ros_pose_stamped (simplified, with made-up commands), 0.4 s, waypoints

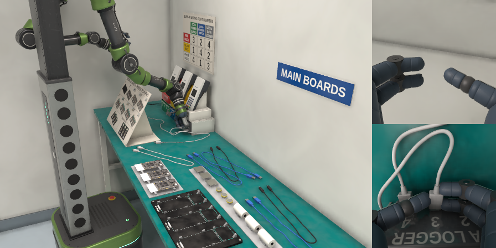R 482 -233 816, 10 -1 -100, 8 100 0, 8, tips 0 -12 128, 12 13 129, -12 14 131. L 390 237 1264, 98 4 19, 19 1 -98, 23, tips 0 20 130, 12 -20 130, -12 -19 130. Base. Camera -414 -1726 1557, 49 79 -38, 85 -52 0
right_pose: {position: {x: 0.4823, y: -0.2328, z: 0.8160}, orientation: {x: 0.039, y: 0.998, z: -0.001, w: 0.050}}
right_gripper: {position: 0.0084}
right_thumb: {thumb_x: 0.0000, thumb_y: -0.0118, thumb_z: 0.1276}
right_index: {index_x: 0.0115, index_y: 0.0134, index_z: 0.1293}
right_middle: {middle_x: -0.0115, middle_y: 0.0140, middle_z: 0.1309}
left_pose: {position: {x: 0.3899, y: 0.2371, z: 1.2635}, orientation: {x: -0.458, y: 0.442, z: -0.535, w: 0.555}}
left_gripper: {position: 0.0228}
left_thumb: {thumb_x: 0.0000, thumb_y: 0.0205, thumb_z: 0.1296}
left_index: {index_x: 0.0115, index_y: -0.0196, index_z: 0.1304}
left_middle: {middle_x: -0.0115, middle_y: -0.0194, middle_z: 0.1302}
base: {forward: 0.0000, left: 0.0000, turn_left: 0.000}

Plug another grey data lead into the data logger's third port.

right_pose: {position: {x: 0.4972, y: -0.2354, z: 0.8190}, orientation: {x: 0.041, y: 0.998, z: -0.001, w: 0.054}}
right_gripper: {position: 0.0000}
right_thumb: {thumb_x: 0.0000, thumb_y: -0.0017, thumb_z: 0.1214}
right_index: {index_x: 0.0115, index_y: 0.0040, index_z: 0.1249}
right_middle: {middle_x: -0.0115, middle_y: 0.0016, middle_z: 0.1250}
left_pose: {position: {x: 0.3909, y: 0.2366, z: 1.2632}, orientation: {x: -0.458, y: 0.442, z: -0.535, w: 0.555}}
left_gripper: {position: 0.0225}
left_thumb: {thumb_x: 0.0000, thumb_y: 0.0201, thumb_z: 0.1290}
left_index: {index_x: 0.0115, index_y: -0.0196, index_z: 0.1303}
